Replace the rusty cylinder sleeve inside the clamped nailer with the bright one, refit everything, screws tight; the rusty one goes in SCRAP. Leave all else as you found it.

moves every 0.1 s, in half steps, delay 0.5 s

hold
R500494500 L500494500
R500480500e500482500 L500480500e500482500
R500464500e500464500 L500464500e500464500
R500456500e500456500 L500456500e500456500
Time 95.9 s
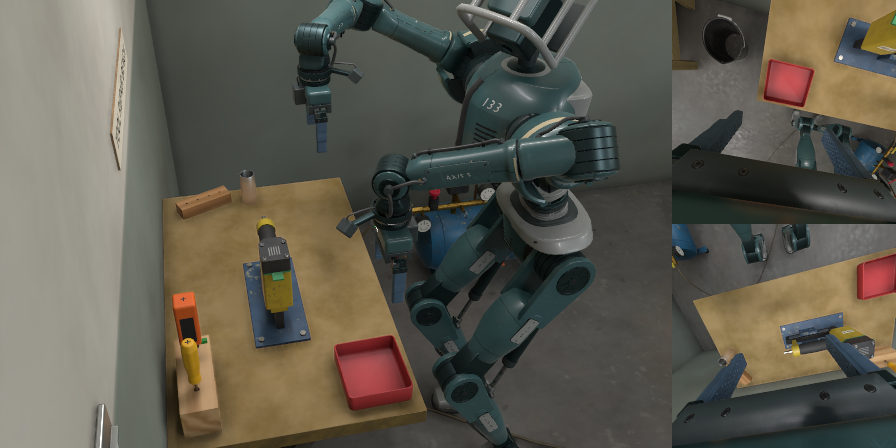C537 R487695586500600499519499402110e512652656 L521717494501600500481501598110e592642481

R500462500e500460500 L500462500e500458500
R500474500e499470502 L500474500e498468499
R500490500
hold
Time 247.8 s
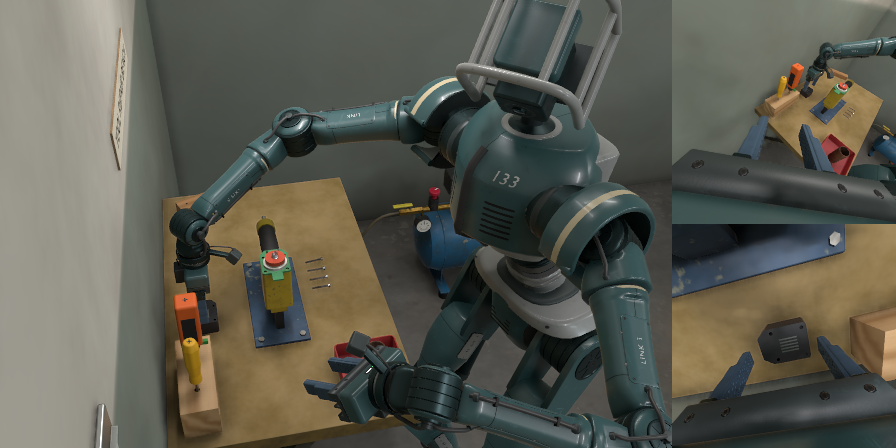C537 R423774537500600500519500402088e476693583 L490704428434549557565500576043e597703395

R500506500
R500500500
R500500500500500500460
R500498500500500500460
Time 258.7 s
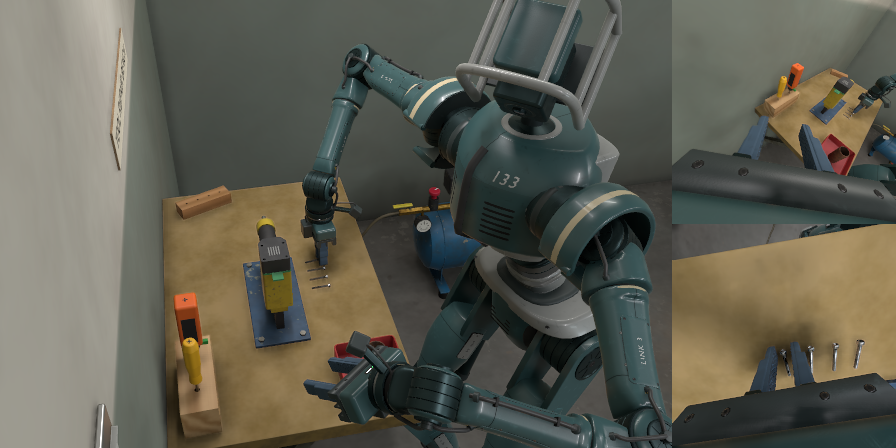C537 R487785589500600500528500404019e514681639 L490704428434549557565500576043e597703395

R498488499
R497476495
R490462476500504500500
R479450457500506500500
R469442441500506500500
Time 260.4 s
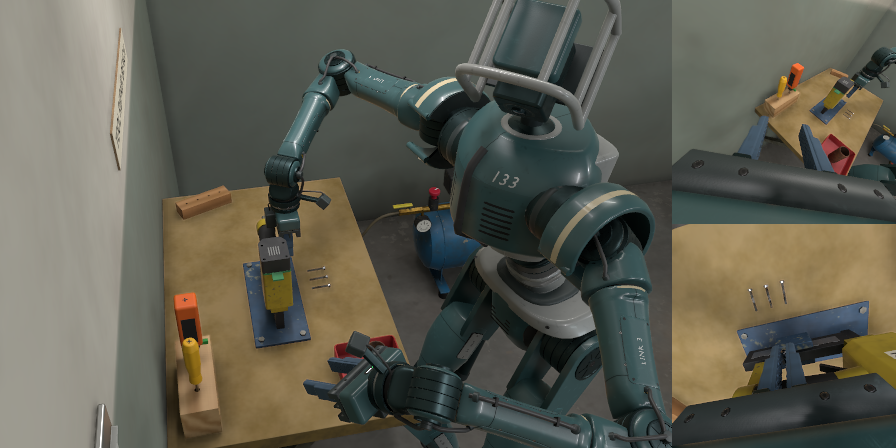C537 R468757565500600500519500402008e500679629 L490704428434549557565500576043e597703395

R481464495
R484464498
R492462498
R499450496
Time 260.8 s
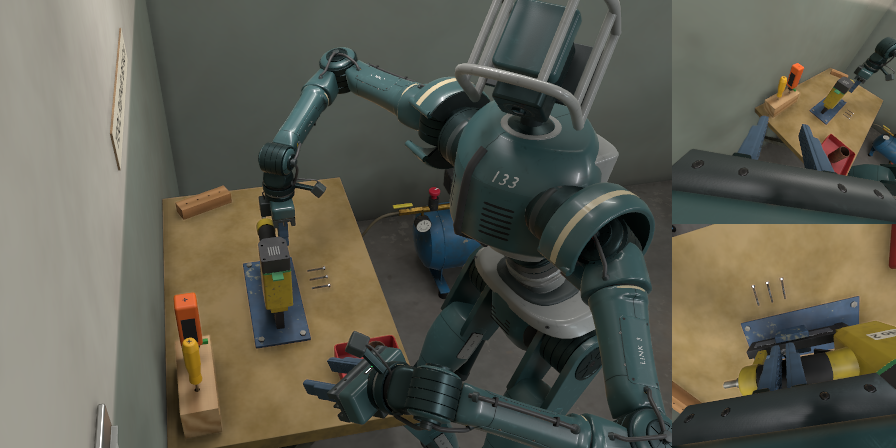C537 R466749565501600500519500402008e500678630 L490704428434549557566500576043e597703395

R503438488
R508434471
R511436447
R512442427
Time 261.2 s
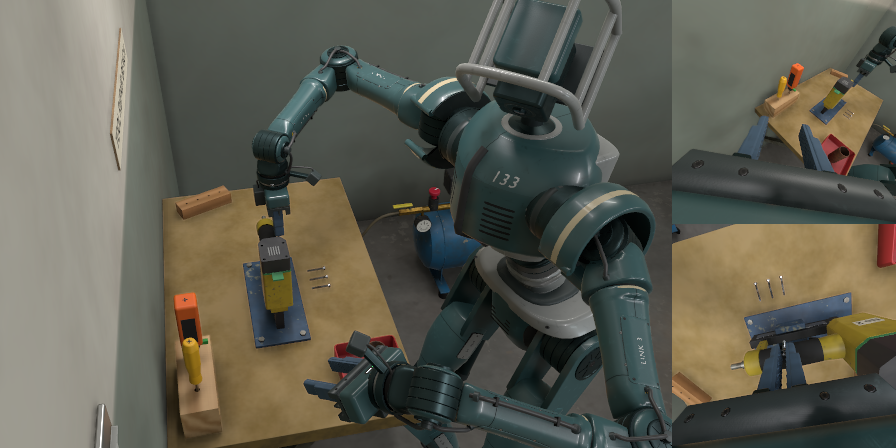C537 R464741564501600500519500402008e500677629 L490704428434549557565500576043e597703395

R516450415e448468435
R518462407e448466427
R517474403
R516486413500500500500
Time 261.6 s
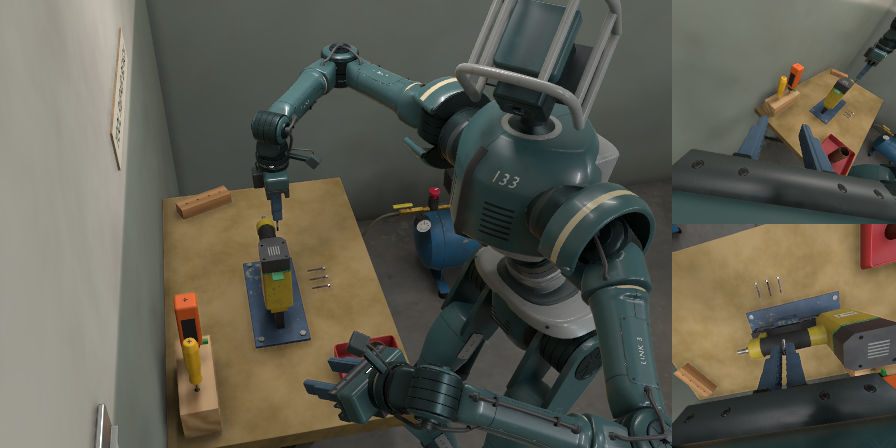C537 R465728559499600499519499402008e497674626 L490704428434549557565500576043e597703395

R513494433
R508504458
R503512480
R500510494
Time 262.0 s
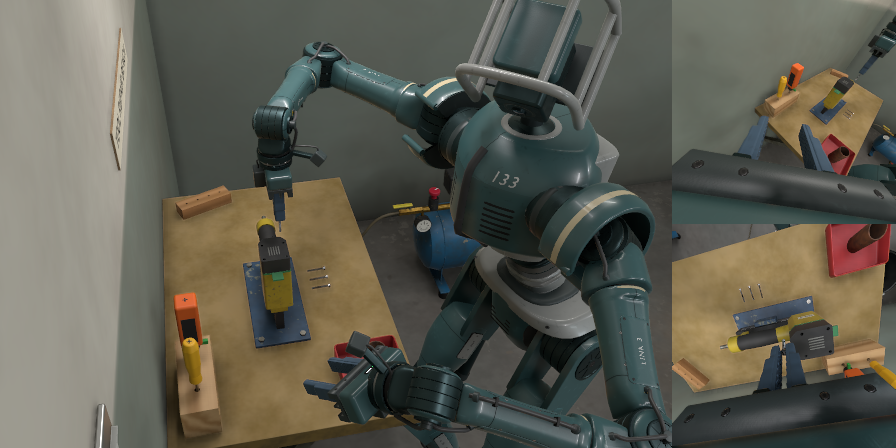C537 R469718540500600500519500402008e485667611 L490704428434549557565500576043e597703395

hold
hold
hold
hold
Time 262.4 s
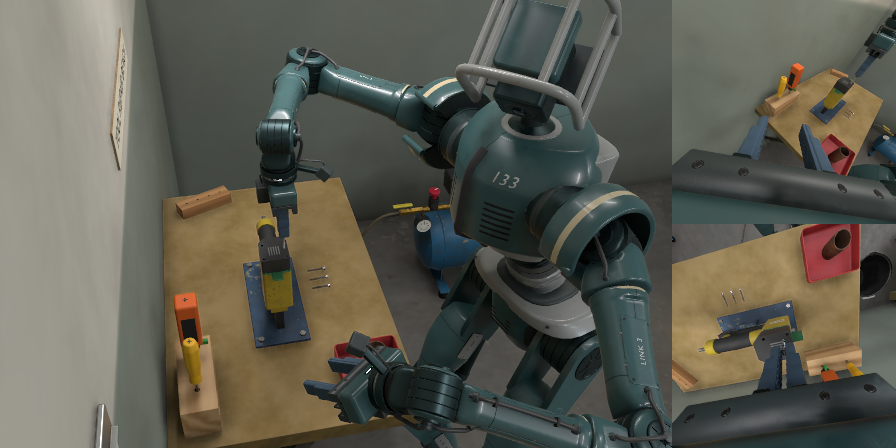C537 R471717527500600500519500402008e481666601 L490704428434549557565500576043e597703395

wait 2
R503506503499500498500
R505512504497500495500
R504510501
hold
R500504500
R500506500
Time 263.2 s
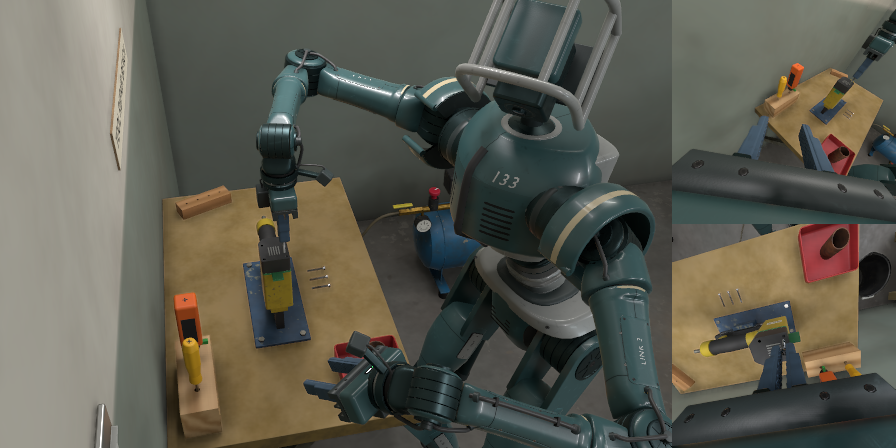C537 R471718527500600500519500402008e481667602 L490704428434549557565500576043e597703395

R500508500
R500508500
R500506500
hold
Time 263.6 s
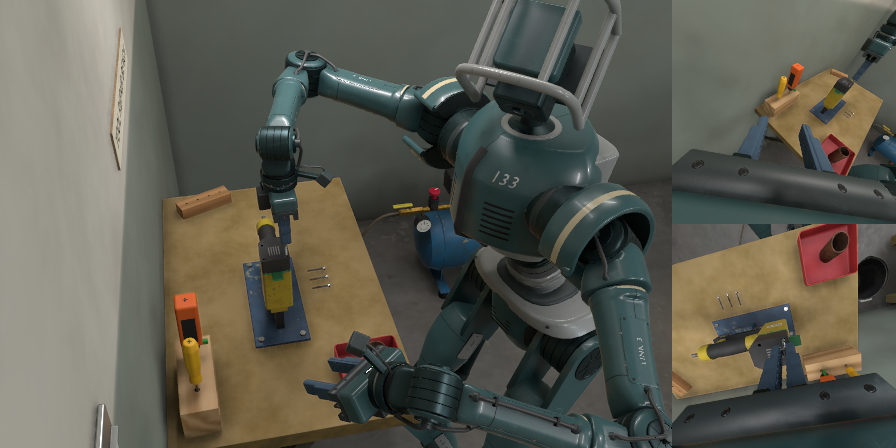C537 R471720527502600499519498402008e481668602 L490704428434549557565500576043e597703395

hold
hold
R501510498
R501522498
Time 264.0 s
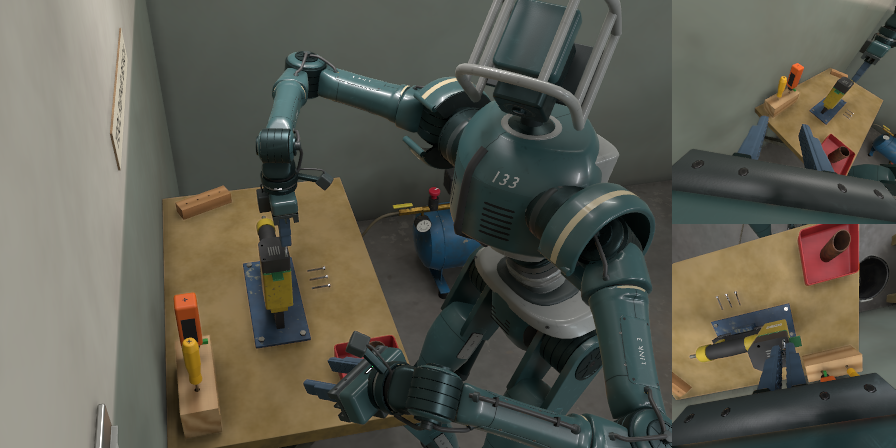C537 R471721527502600499519498402008e481668602 L490704428434549557565500576043e597703395

R500530500
R500532500
R500526500
R500518500
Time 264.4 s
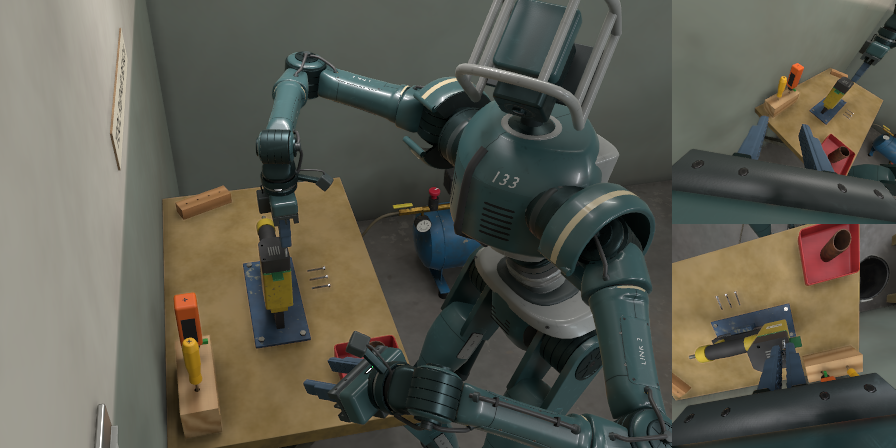C537 R471722527502600499519498402008e481669602 L490704428434549557565500576043e597703395

hold
hold
hold
R500502500500500500513
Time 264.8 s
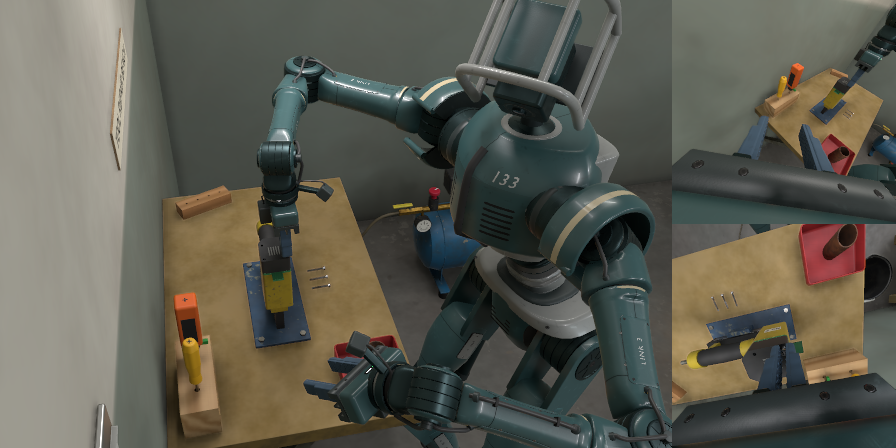C537 R471729527502600499519499402008e480671602 L490704428434549557565500576043e597703395

hold
hold
hold
hold
hold
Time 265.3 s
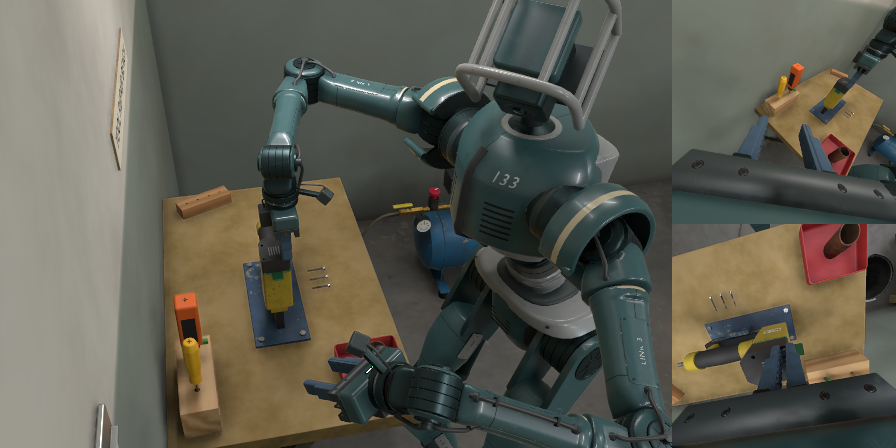C537 R471729527502600499519498402008e480672602 L490704428434549557565500576043e597703395

R501490502
R502478507e504486507
R511468522e512482522
R520472539
R524500546
R524530546500500500508
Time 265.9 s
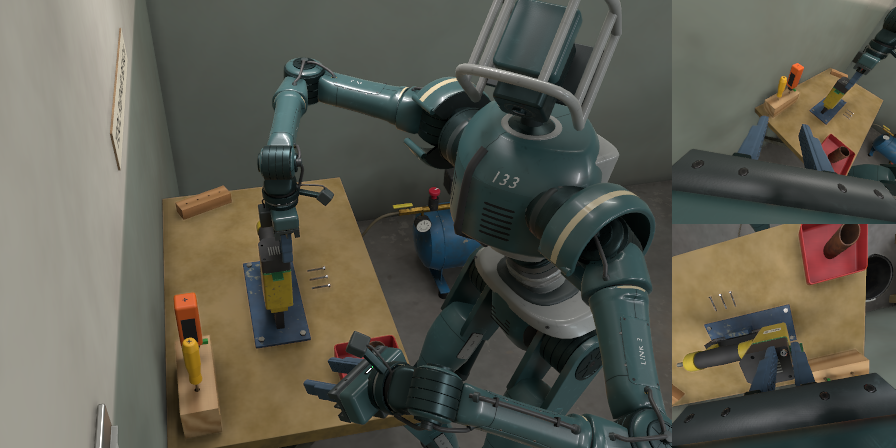C537 R472729527502600499519498402021e480671602 L490704428434549557565500576043e597703395

R524562546502500501500
R526580549
R528588549
R527590551
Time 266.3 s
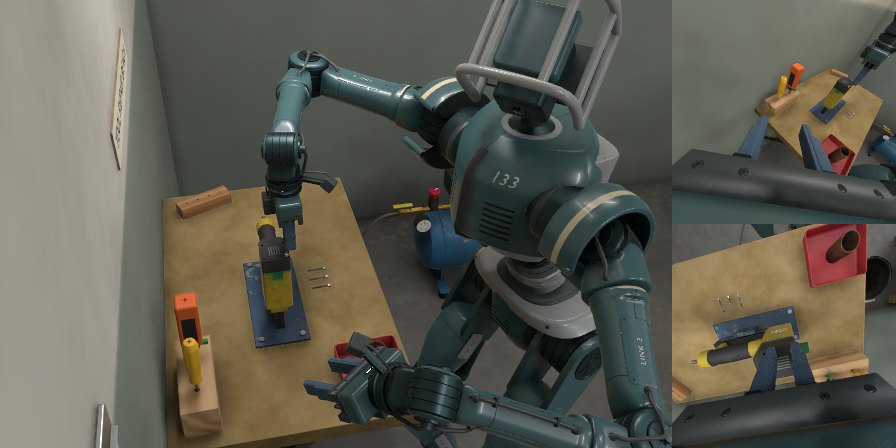C537 R475724533502600498519498402021e484670610 L490704428434549557566500576043e597703395

R527590551
R527590551
R527588551499500502500
R527588551
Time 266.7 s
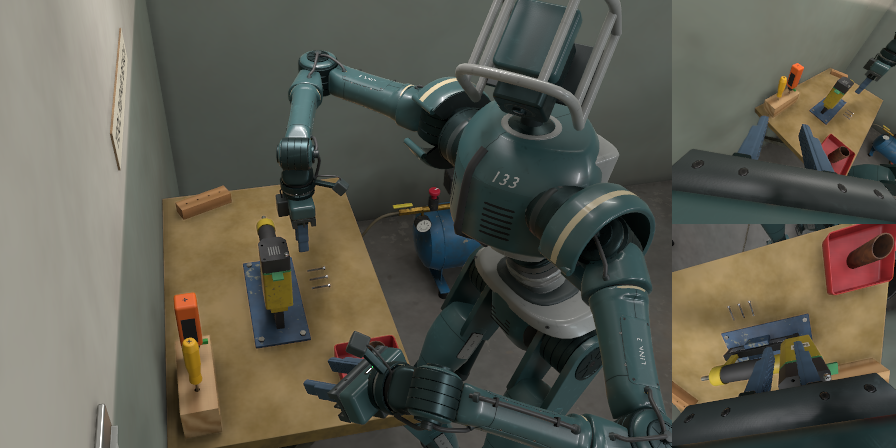C537 R480738544501600499519499402029e490676619 L490704428434549557566500576043e597703395

R524582546e519512514
R520572539502500501500e510508509
R512552524e501506502
R507534512
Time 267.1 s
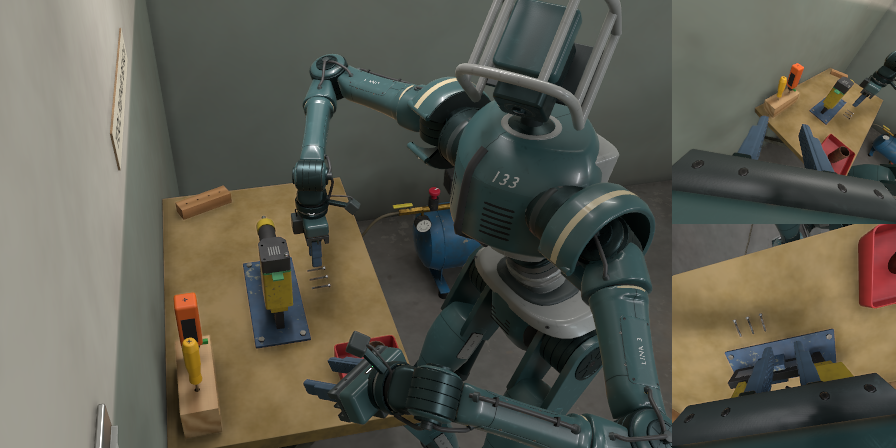C537 R486758555501600499519499402029e498682627 L490704428434549557566500576043e597703395

R501516502
hold
R500500500
hold
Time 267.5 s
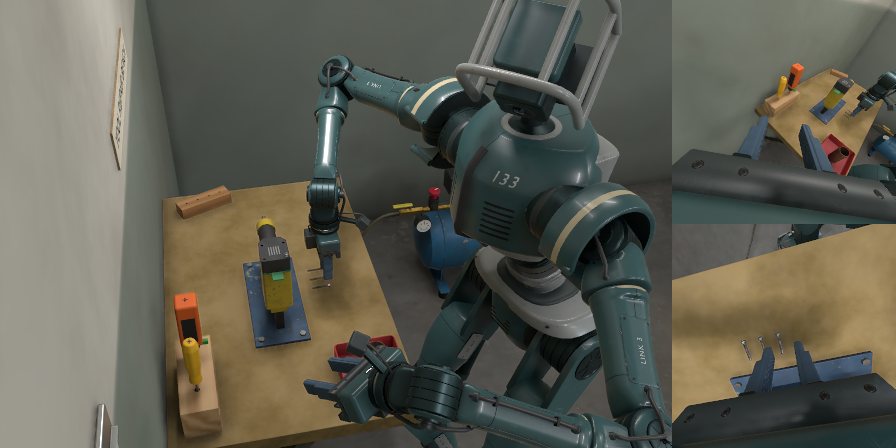C537 R491776564500600500519500402029e500684629 L490704428434549557565500576043e597703395

hold
hold
hold
R500506500500500500492
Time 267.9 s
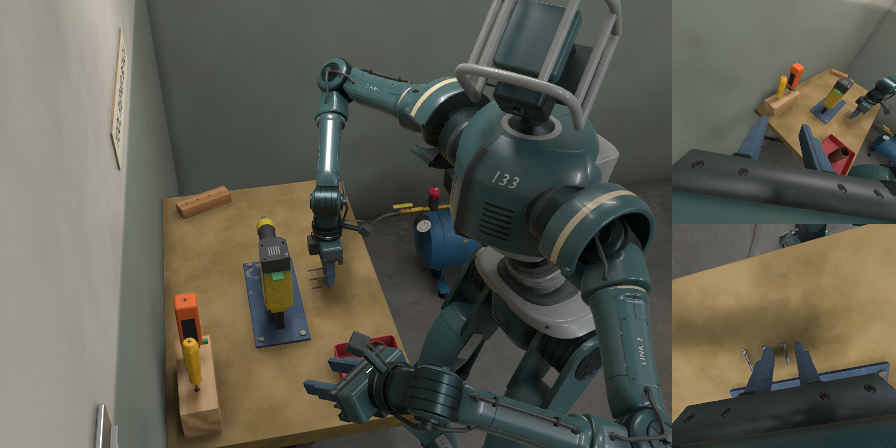C537 R491779565500600500519500402029e500685629 L490704428434549557565500576043e597703395

R500514500
R502522501
R504526501
R502522501
R501516498
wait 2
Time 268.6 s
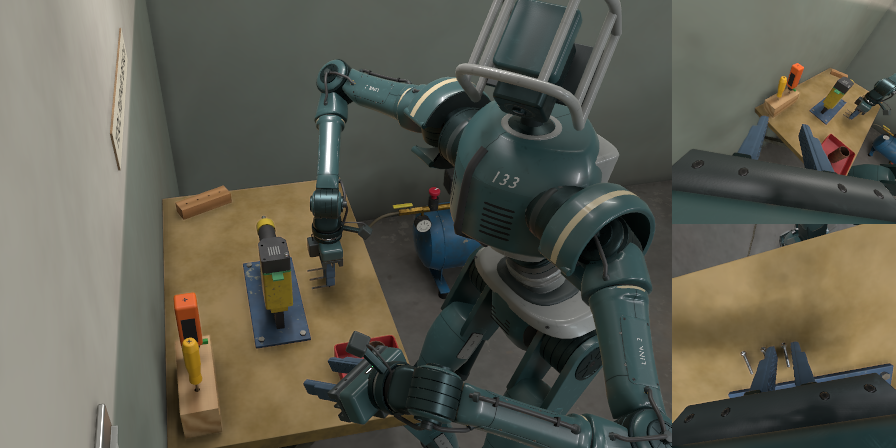C537 R491781565500600500519500402021e499686628 L490704428434549557565500576043e597703395

hold
R499500502500500500480
hold
R500500500
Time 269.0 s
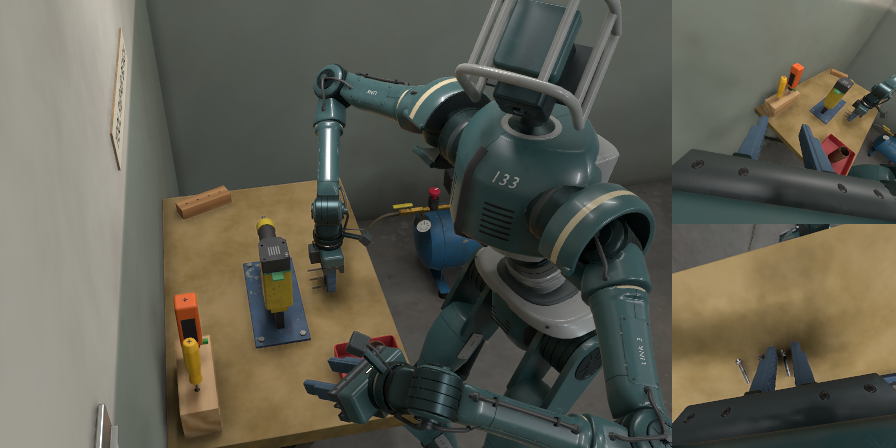C537 R492785565500600500519500402021e498687626 L490704428434549557565500576043e597703395

hold
hold
hold
hold
hold
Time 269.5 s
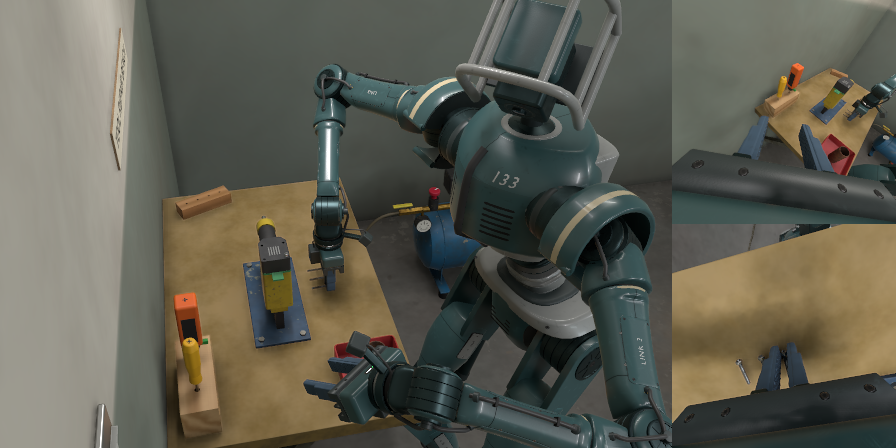C537 R492785565500600500519500402008e498687626 L490704428434549557565500576043e597703395

R498488499
R494472500
R477450502
R458434503
R441422504
R432420504
R428436498
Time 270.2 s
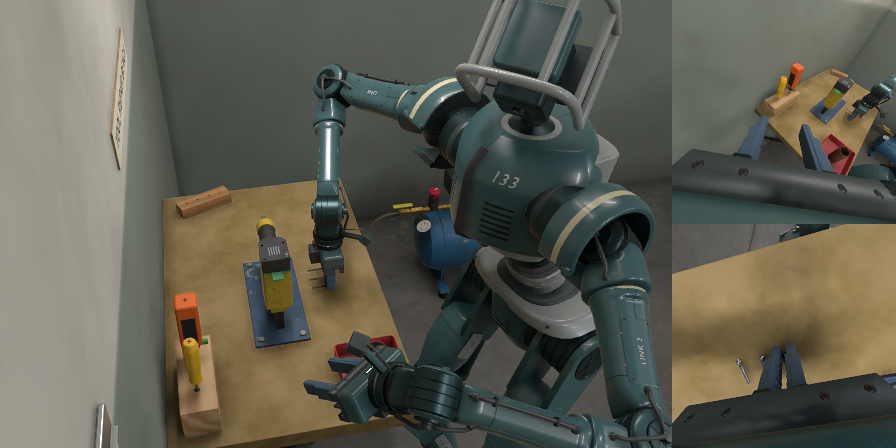C537 R491783565500600500519500402008e499686628 L490704428434549557565500576043e597703395

R427454494
R444462493
R464462494
R484460498
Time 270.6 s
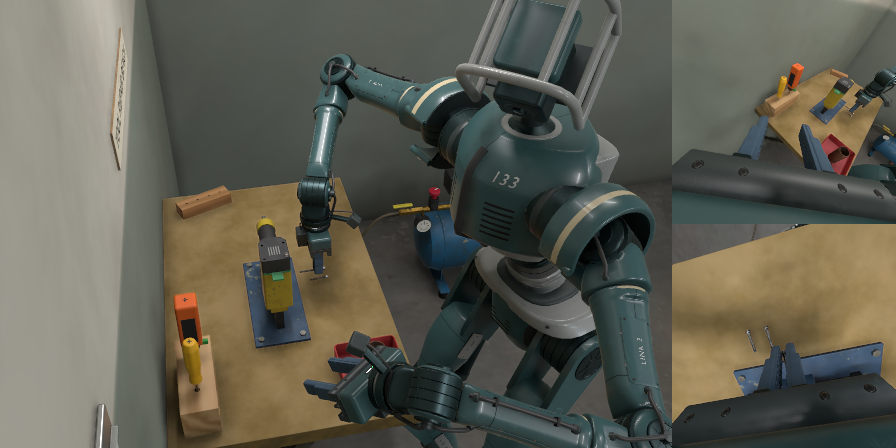C537 R481768566500600500519500402008e502682631 L490704428434549557566500576043e597703395

R494458500
R494458498
R490458497
R485460496
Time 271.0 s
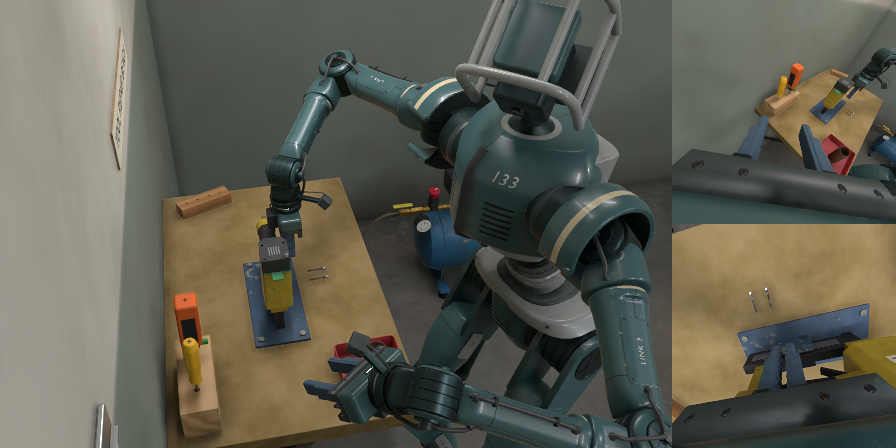C537 R468757565501600500519500402008e500680629 L490704428434549557565500576043e597703395

R481462495
R485464496
R492462498
R497446495
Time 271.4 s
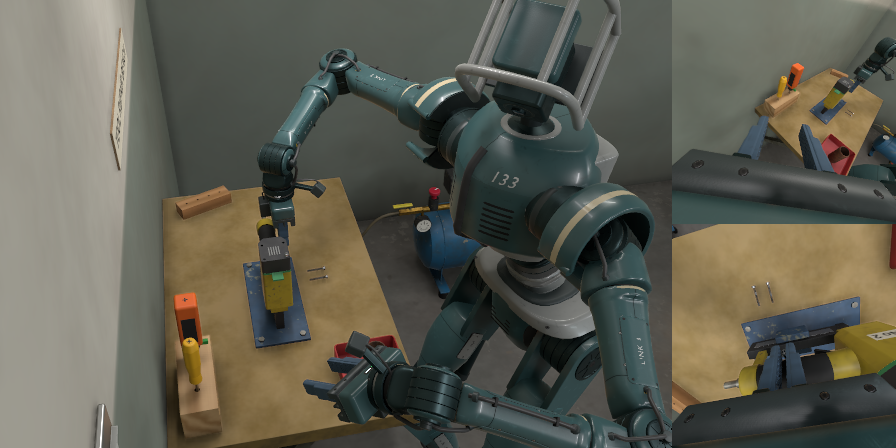C537 R467749565501600500519500402008e500679629 L490704428434549557566500576043e597703395

R502432486e497482495
R508428465e479476479
R512430443e465470463
R512434427e454472450
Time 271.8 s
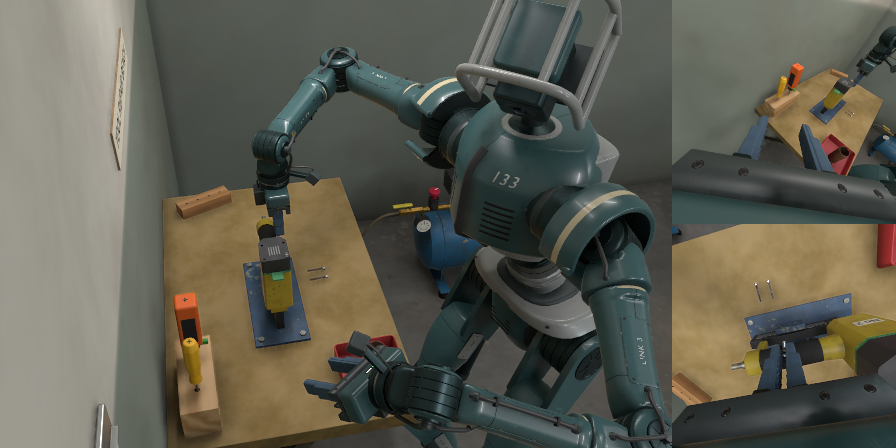C537 R464741564501600500519500402008e500677629 L490704428434549557565500576043e597703395

R512440420e452470441
R513464425500500500500
R512486437
R508504458
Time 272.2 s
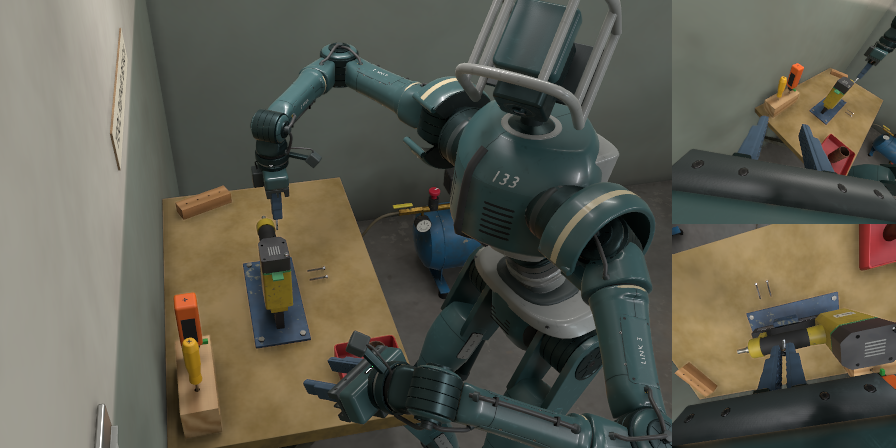C537 R465726559500600500519500402008e496672625 L490704428434549557565500576043e597703395

R503516480
hold
R500504500
hold
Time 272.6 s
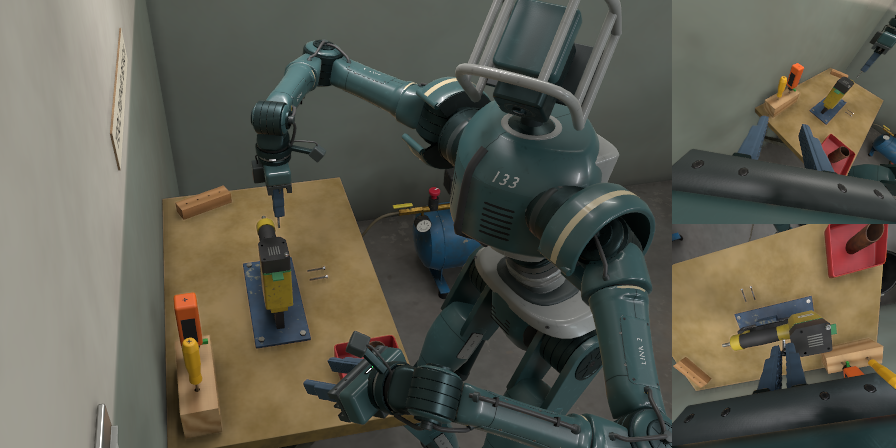C537 R468716542500600500519500402008e487667613 L490704428434549557565500576043e597703395

hold
hold
hold
hold
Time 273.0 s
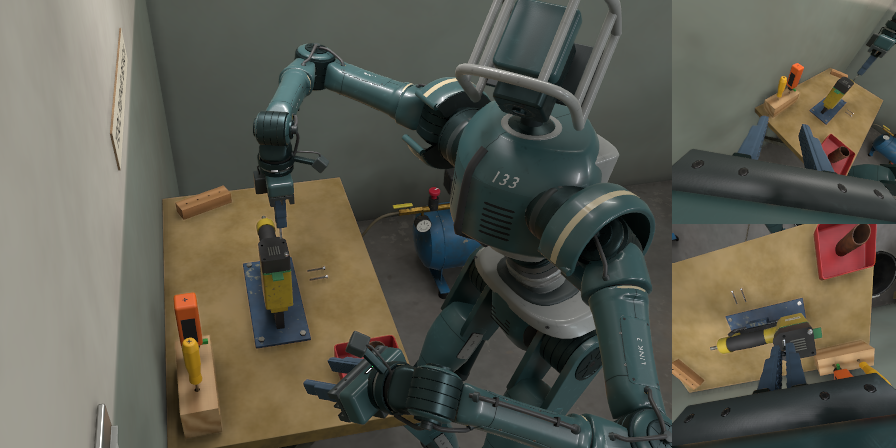C537 R469718538500600500519500402008e485668611 L490704428434549557565500576043e597703395

R504506499499500498500
R506512500497500495500
hold
R502504501
R500504500
R500506500
R500508500
R500508500
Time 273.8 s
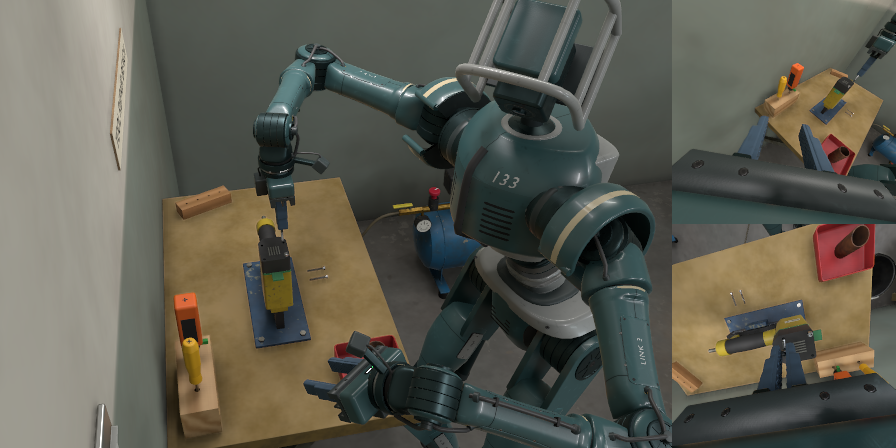C537 R470719538502600499519498402008e486668612 L490704428434549557565500576043e597703395

hold
R500502500
hold
hold
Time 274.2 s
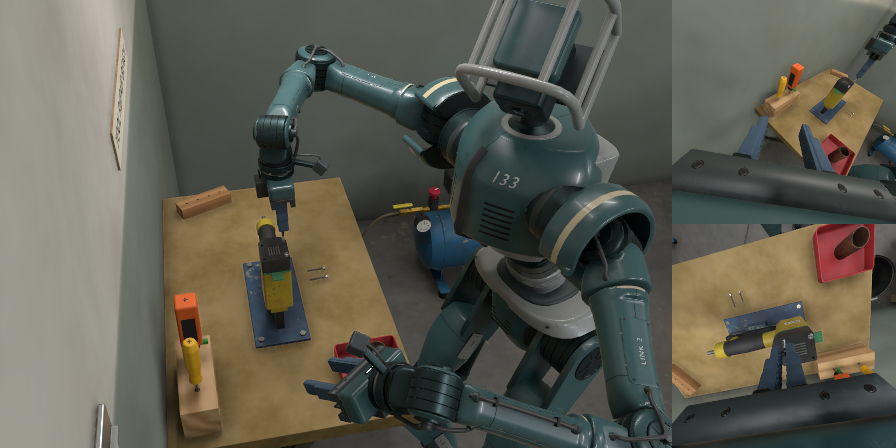C537 R470720538502600499519498402008e486669612 L490704428434549557565500576043e597703395

hold
R500510500
R500522500
R500530500
R500532500
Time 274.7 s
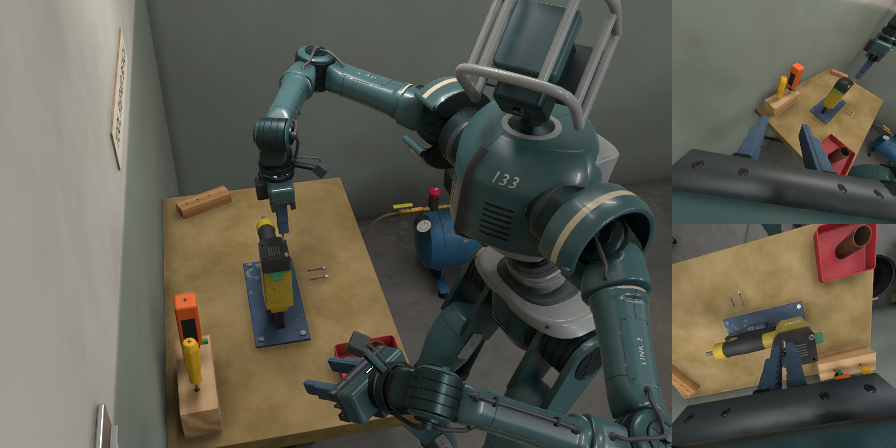C537 R470721538502600499519498402008e486669612 L490704428434549557565500576043e597703395

R500526500
R500516500
R500508500
hold
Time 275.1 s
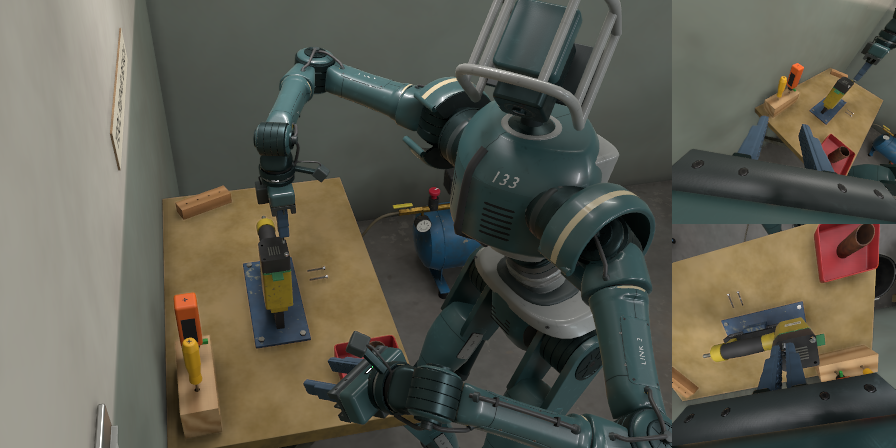C537 R470725538502600499519498402008e486671612 L490704428434549557565500576043e597703395

R500502500
hold
hold
R500502500500500500513
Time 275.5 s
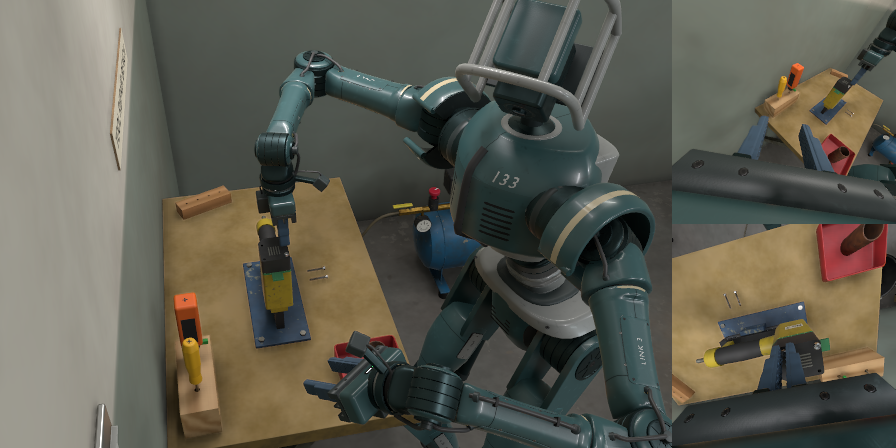C537 R470729538502600499519498402008e485672612 L491704428434549557565500576043e597703395

hold
hold
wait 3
R501488502
R502478507
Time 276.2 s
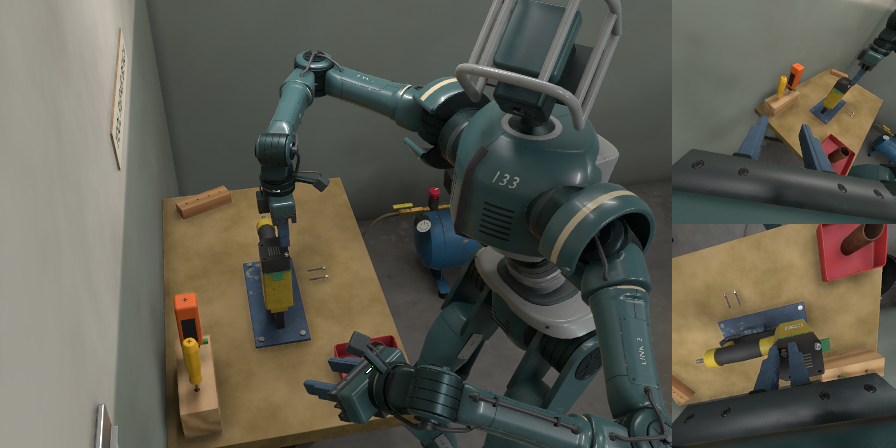C537 R470730538502600499519498402020e485672612 L490704428434549557565500576043e597703395

R510472524
R519478543
R521504550
R521538550500500500508
R523566552502500501500
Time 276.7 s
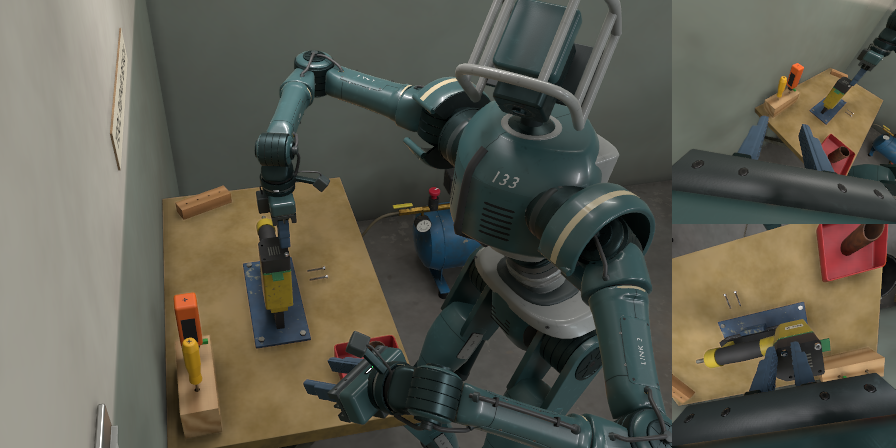C537 R470728538502600499519498402021e486672613 L490704428434549557565500576043e597703395

R526580557
R525586559
R525588559499500502500
R526586557
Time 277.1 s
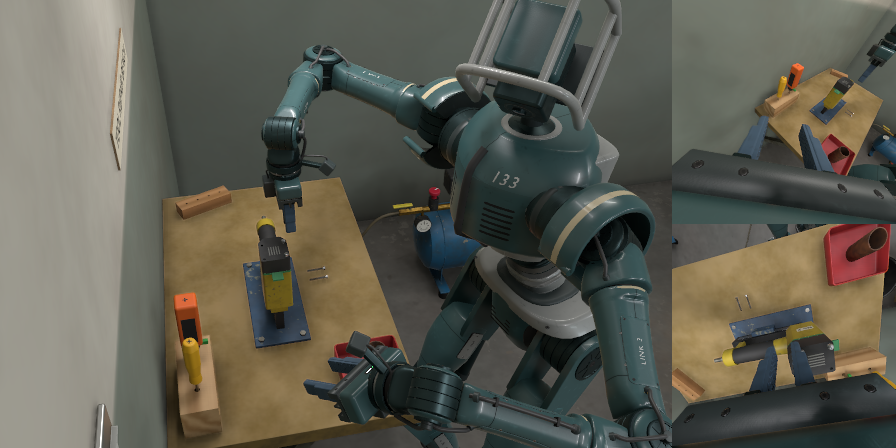C537 R474727547502600498519498402021e493673622 L491704428434549557566500576043e597703395

R526586557
R525586559
R525586559502500501500
R523580552
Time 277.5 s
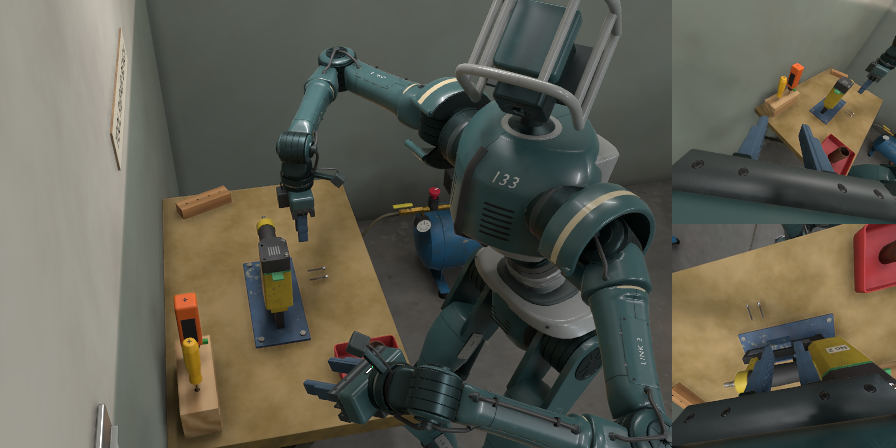C537 R479744560501600499519499402029e503679632 L490704428434549557566500576043e597703395

R521570545
R512552530
R505534512
R501516502
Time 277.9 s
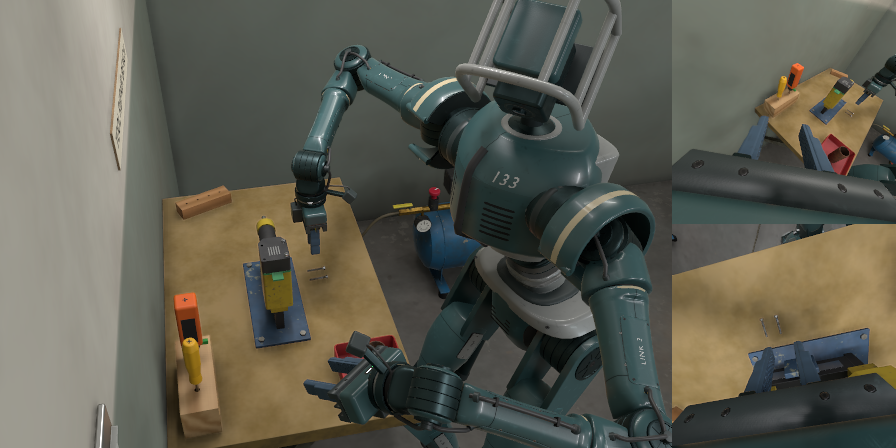C537 R484764573501600499519499402029e511681637 L490704428434549557566500576043e597703395

hold
hold
hold
hold
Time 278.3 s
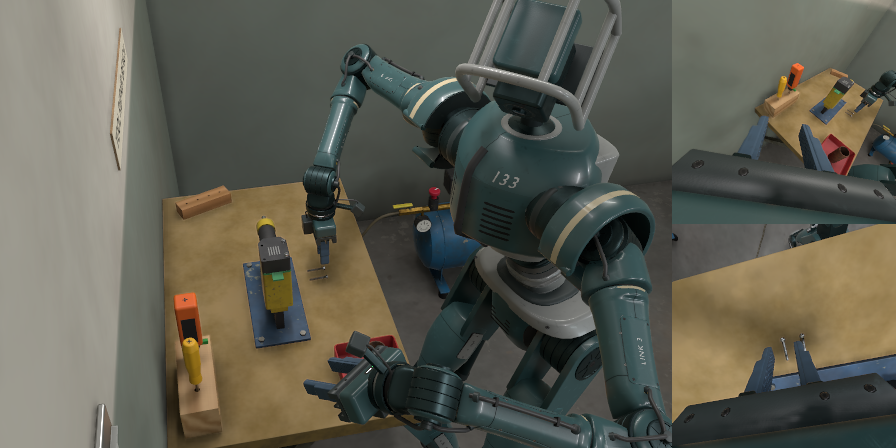C537 R488777581500600500519500402029e513681638 L490704428434549557565500576043e597703395

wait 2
R500506500500500500492
R501514498
R502522499
R502526499
R502522499
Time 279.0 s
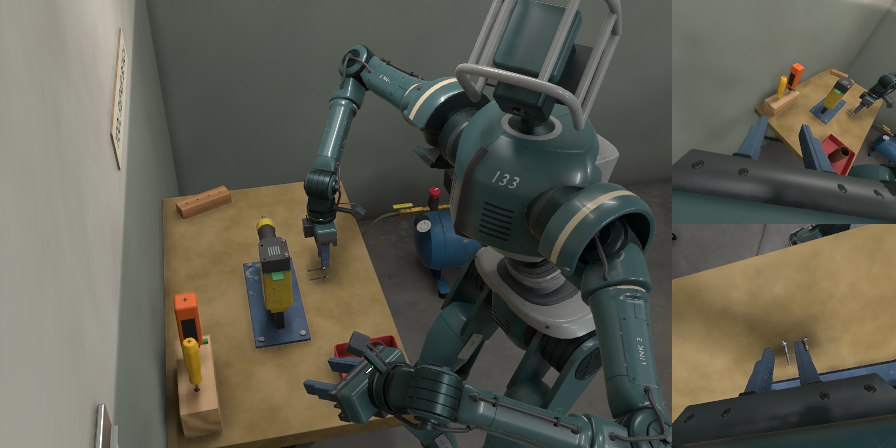C537 R488779581500600500519500402029e512681638 L490704428434549557565500576043e597703395

R502516501
hold
R500502500
R500500500499500502480
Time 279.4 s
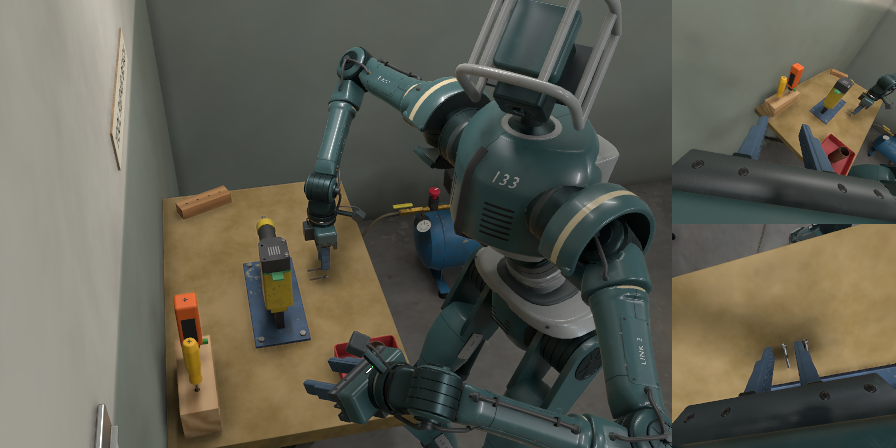C537 R488782581500600500519500402025e510683636 L490704428434549557565500576043e597703395

hold
hold
hold
hold
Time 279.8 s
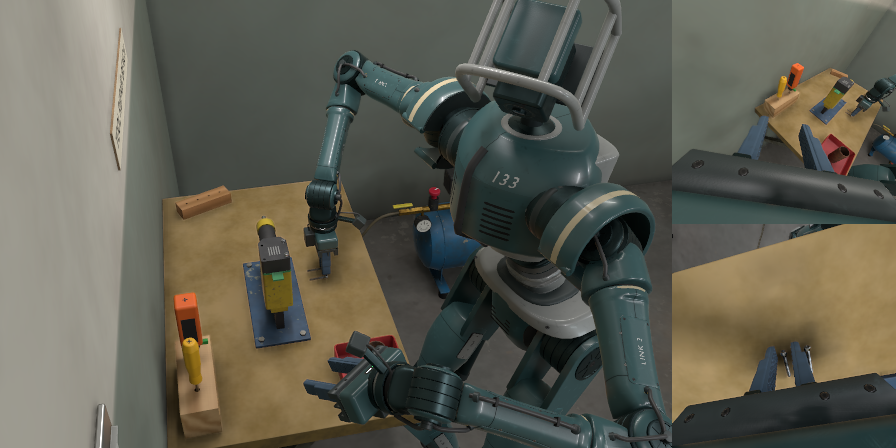C537 R489785581500600500519500402021e509683636 L490704428434549557565500576043e597703395

hold
R498488499
R495472496
R483452481
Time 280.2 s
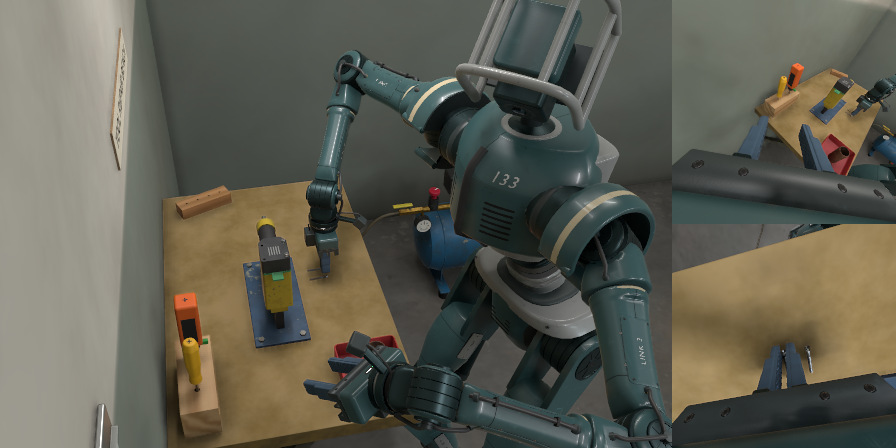C537 R489785581500600500519500402008e509683636 L490704428434549557565500576043e597703395

R467438464
R455428452e473494486
R448426448e463492475
R441434452e459490470
R439448460
